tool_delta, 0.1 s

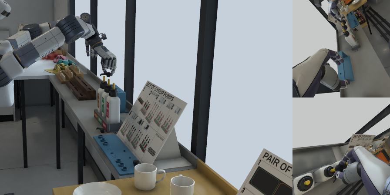R -177 387 1973, 0 100 0, 88 0 -47, 9, tips 15 31 124, 15 64 125, 6 45 63, -10 42 56, -22 42 51. L -315 356 2339, 0 100 0, -58 0 82, 52, tips 15 -13 124, 23 -81 126, 6 -81 125, -10 -40 66, -21 -39 59. Base. Camera 659, 1 25 97, 100 -4 0

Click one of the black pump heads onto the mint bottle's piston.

R500500500500500500491t504526490i506473489m500500500r500499500l500500500 L500500500500500500499t500500500i500500500m499500500r500500500l500500500 B500500500
